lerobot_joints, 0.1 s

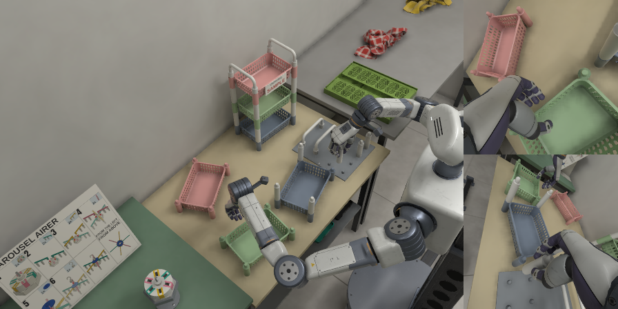R joints 40 50 -34 132 68 -82 9, 426 -141 150, 0 0 -100, 60 80 0, 16, tips 15 31 124, 24 61 125, 6 63 125, -10 40 58, -21 40 52. L joints 64 43 -57 81 67 -88 7, 600 285 86, -37 16 -91, -84 35 41, 42, tips 15 -19 124, 21 -75 125, 4 -75 125, -12 -76 122, -27 -78 109. Torso joints 587. Base. Camera 38 945 1508, 43 -48 -77, -81 -58 -9
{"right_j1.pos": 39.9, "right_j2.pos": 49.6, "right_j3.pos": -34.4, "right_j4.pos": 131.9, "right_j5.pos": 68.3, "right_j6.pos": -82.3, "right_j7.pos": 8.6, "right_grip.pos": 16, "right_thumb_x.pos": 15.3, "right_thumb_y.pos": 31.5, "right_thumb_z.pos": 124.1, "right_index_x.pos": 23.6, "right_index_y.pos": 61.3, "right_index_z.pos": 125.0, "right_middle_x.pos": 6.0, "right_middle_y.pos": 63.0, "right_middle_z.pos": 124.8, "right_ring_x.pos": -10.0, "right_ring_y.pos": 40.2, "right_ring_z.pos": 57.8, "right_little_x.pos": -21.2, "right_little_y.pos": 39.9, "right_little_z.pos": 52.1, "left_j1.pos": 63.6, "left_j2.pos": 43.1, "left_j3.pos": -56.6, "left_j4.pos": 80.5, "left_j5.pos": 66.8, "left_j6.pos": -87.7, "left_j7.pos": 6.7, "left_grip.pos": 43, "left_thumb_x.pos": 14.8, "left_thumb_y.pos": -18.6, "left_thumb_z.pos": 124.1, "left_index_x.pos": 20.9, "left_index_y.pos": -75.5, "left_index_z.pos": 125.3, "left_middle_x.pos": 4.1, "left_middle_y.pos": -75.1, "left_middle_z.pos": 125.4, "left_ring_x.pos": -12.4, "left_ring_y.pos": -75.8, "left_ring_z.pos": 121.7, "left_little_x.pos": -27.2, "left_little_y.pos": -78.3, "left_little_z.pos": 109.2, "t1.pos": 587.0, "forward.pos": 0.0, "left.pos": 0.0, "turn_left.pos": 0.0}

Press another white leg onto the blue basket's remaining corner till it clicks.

{"right_j1.pos": 44.1, "right_j2.pos": 43.9, "right_j3.pos": -37.8, "right_j4.pos": 129.6, "right_j5.pos": 66.8, "right_j6.pos": -84.9, "right_j7.pos": 9.3, "right_grip.pos": 1, "right_thumb_x.pos": 15.5, "right_thumb_y.pos": 42.3, "right_thumb_z.pos": 121.2, "right_index_x.pos": 22.8, "right_index_y.pos": 56.7, "right_index_z.pos": 124.1, "right_middle_x.pos": 6.0, "right_middle_y.pos": 57.0, "right_middle_z.pos": 122.8, "right_ring_x.pos": -10.0, "right_ring_y.pos": 41.2, "right_ring_z.pos": 56.8, "right_little_x.pos": -21.2, "right_little_y.pos": 40.9, "right_little_z.pos": 51.1, "left_j1.pos": 63.6, "left_j2.pos": 43.1, "left_j3.pos": -56.6, "left_j4.pos": 80.7, "left_j5.pos": 66.8, "left_j6.pos": -87.7, "left_j7.pos": 6.8, "left_grip.pos": 44, "left_thumb_x.pos": 14.7, "left_thumb_y.pos": -18.3, "left_thumb_z.pos": 124.2, "left_index_x.pos": 20.9, "left_index_y.pos": -75.7, "left_index_z.pos": 125.2, "left_middle_x.pos": 4.1, "left_middle_y.pos": -75.1, "left_middle_z.pos": 125.4, "left_ring_x.pos": -12.4, "left_ring_y.pos": -75.7, "left_ring_z.pos": 121.7, "left_little_x.pos": -27.2, "left_little_y.pos": -78.2, "left_little_z.pos": 109.2, "t1.pos": 587.1, "forward.pos": 0.0, "left.pos": 0.0, "turn_left.pos": 0.0}
